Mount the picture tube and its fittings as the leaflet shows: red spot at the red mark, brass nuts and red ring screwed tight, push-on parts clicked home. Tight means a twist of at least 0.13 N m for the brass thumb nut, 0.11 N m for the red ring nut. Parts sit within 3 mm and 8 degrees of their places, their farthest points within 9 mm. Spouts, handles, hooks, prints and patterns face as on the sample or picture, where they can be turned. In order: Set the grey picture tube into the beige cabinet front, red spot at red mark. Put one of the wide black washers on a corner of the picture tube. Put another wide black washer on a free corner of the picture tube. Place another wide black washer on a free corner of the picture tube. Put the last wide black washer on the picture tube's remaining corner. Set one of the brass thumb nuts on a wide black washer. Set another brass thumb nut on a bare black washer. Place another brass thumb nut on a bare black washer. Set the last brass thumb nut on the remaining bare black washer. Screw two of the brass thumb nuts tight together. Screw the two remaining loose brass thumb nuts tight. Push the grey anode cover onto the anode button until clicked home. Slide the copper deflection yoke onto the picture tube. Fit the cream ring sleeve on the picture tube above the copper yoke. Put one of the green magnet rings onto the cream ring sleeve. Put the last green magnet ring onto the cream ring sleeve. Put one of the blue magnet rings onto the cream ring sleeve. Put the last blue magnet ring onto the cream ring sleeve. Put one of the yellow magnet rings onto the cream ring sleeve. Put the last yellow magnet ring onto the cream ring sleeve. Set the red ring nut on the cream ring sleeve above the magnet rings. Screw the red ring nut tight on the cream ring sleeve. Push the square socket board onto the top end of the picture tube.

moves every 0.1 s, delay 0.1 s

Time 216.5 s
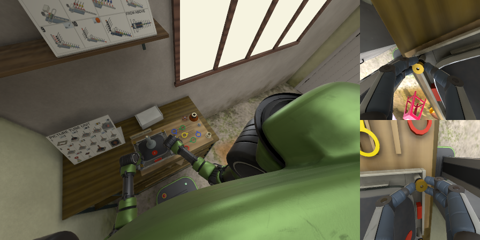C558 R486736323512597481548477415016t500483645i512518647m488515646e551657263 L429736297498598478509522597015t500516645i512488647m488481647e449657210

R502499500500544500500 L502500498500544500500t500492497
R503499500500556500500 L503500498500556500500i500507497m500506498
R503499499501563500500 L503500497500563500500t500490496
R503499499501566500500 L502500497500566500500i500506498
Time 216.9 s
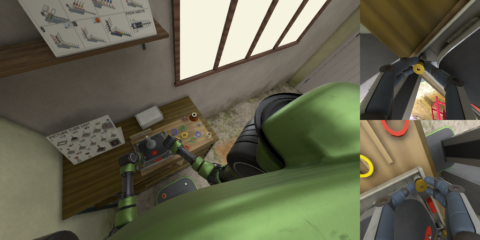C558 R486736323501597477504477403016t500483645i512517647m488515646e551657264 L430736296488597481552522582015t500517646i512489646m488482646e449657211

R503499498501567500500 L502499496500568500500i500505498
R503499498501567500500 L501499495500568500500
R502500497501567500500 L500500495500568499500
R502500497500567499500 L499500495500568499500
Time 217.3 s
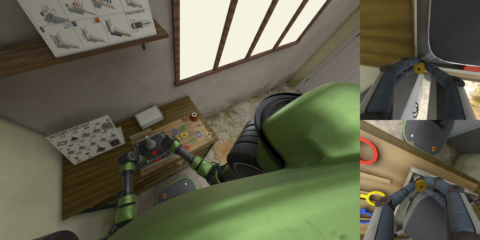C558 R487736322485597483438477425016t500483645i512517647m488515646e549658265 L430736296478597495594523526015t500518646i512490646m488483646e448657213

R501499496500567500500 L498500495499568500500
R501499496500567500500t500507498 L497500494499568500500
R500499496500567500500i500496499m500496499 L496500495499567500500
R499499496500567500500i500495499 L495500495499567500500i500503499m500502500
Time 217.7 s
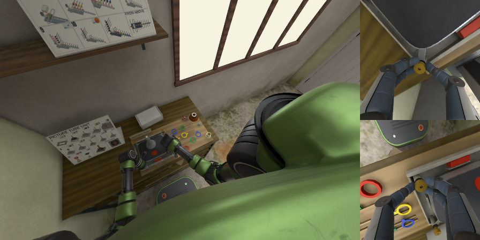C558 R487736322477597500403477496016t500483645i512517647m488515646e546658267 L430736296482597513582523447015t500518646i512490646m488483646e447657216

R498499496499567500500t500508497i500494498m500495498 L494500496499567501500
R497499496499566500500t500509497i500493498m500494498 L494500496500566501500
R497499496499560500500 L493499497500560501500
R497499497500551500500t500507498i500494498m500495499 L493499498500551501500
